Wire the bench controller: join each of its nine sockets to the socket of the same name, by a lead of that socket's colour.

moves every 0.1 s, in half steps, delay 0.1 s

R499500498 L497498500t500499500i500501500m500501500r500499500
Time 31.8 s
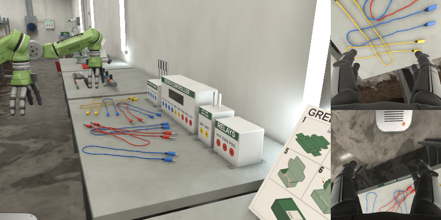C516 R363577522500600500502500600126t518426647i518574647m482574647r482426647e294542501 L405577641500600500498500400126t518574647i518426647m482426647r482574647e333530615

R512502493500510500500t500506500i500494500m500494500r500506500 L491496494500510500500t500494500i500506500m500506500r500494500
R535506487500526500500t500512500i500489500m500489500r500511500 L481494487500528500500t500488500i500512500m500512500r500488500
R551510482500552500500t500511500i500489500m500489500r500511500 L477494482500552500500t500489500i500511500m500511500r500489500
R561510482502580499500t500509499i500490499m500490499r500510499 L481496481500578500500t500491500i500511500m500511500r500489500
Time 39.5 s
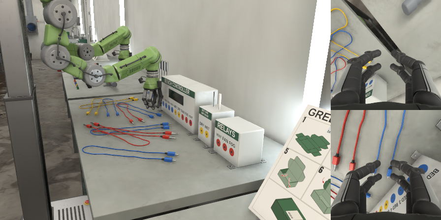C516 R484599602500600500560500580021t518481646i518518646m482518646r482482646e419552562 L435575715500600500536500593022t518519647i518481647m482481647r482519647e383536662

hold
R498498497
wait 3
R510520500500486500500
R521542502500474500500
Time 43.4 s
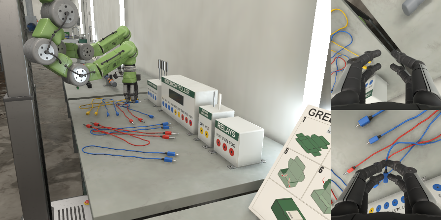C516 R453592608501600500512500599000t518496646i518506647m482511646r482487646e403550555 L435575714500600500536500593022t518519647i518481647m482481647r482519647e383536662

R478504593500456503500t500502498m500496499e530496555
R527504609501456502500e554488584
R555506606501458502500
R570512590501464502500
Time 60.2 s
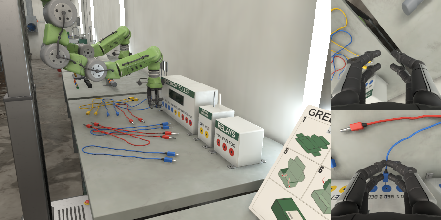C516 R486598603500600500464500593000t519496647i518507647m482511646r482488646e421546563 L435575715500600500536500593022t518519647i518481647m482481647r482519647e383537663

R506500501502494496500
R511500505504490495500
R511500505502492496500
R510498503
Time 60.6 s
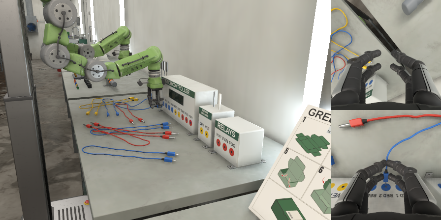C516 R487598604502600501461500592000t519496647i518507647m482511646r482488646e421547563 L435575715500600500536500593022t518519647i518481647m482481647r482519647e383537663

R510496503
R511496502
hold
hold
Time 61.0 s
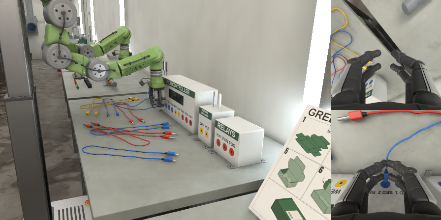C516 R490598605503600501460500592000t519496647i518507647m482511646r482488646e423546564 L435575715500600500536500593022t518519647i518481647m482481647r482519647e383537663

hold
R503498500t500531479i500458467m500460472r500540473
R506498501500500500500t500537471i500451455m500452461r500547462
R508498501t499537470i500450454m500452460r500547461
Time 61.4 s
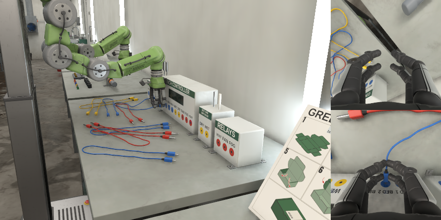C516 R490598605503600501460500592000t519496647i518507647m482511646r482489646e423546564 L435575714500600500536500593022t518519647i518481647m482481647r482519647e383537663

R512498503498500501500
R518498504
R519498506
R518496504502500499500
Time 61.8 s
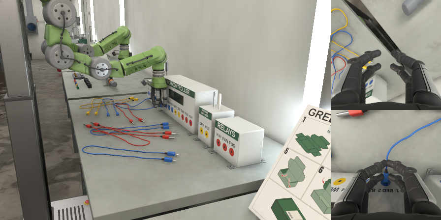C516 R492598606501600500460500592000t519497647i518507647m482511646r482489645e426545566 L435575714500600500536500593022t518519647i518481647m482481647r482519647e383537663

R512498503
R503496500
R496496498
R495496496
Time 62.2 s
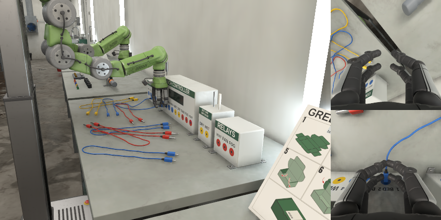C516 R493598606501600500460500592000t518497647i518507647m482511646r482489645e427545566 L435575714500600500536500593022t518519647i518481647m482481647r482519647e383537663

hold
hold
hold
R499498498t500533475i500454461m500455466r500544467 L508502470500504500500
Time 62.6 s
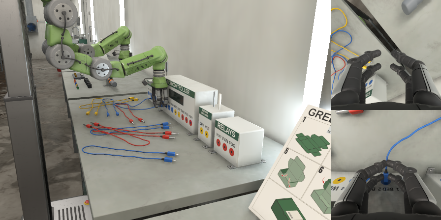C516 R493598606501600501460500592000t518497647i518507647m482511646r482489646e426545566 L435575715500600500536500593022t518519647i518481647m482481647r482519647e383537663

Rt500515488i500473481m500473484r500527484 L520508439500508500500
Rt500493498i500501496m500498498r500502498 L530512409500518500500
R499496498t500485500i500513500m500508501r500493501 L537512394500526500500
R499494498t500484502i500516502m500509501r500492501 L540516385500530500500
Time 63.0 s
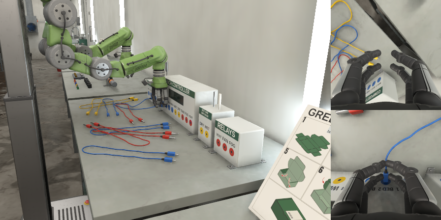C516 R492598606501600501460500592000t518492645i518507645m482512646r482487646e426545566 L440577701500600500544500590022t518519647i518481647m482481647r482519647e382538657

R495488496t500489502i500514502m500509501r500493501 L541516383499530498500
R483476487t500497500i500505500m500503500r500497500 L541516383497528500500
R471460474t500501500i500499500 L540516385498530501500
R475450442500492500500i500498500r500501500 L531518383500530500500
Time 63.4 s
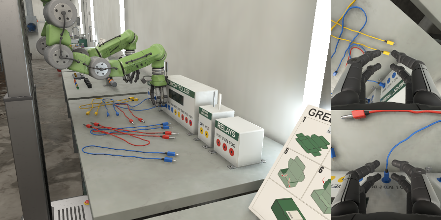C516 R491594604502600501460500592025t518480647i518521647m482520647r482480646e425545565 L449581676500600501563500578022t518519647i518481647m482481647r482519647e380540649

R490448411500484500500m500499500 L519518380499530498500
R507458391498472501500 L498520378497530500500
R520470384498464501500 L478522382497530500500
R527476384498460501500 L460522388497530500500
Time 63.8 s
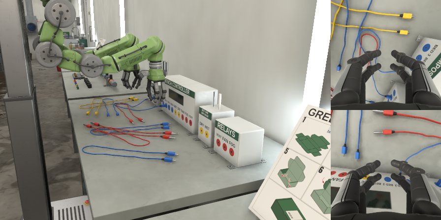C516 R490585586502600501447500585022t518481647i518519647m482519647r482481647e419541558 L451585651500600501578500562022t518519647i518481647m482481647r482519647e378543642

R530476382497458502500e516484474 L448524392497530500500
R530474382497458502500e523488474 L447526393498528501500
R530474384498458501500e526486474 L449528393498528501500
R528476393497460500500e526484474 L460530398498528501500
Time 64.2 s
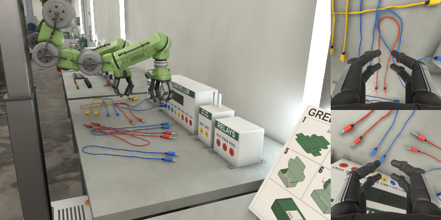C516 R496580561500600501424499565022t518481647i518519647m482519647r482481647e421537552 L441590628500600501590499544022t518519647i518481647m482481647r482519647e368546639

R525480405497466500500e527484476 L471534405498526501500
R519484424497476500500e522484479 L485532425497518500500
R513486446497486500500e517488485 L493526446497510500500e503508498
R506492474 L497514472
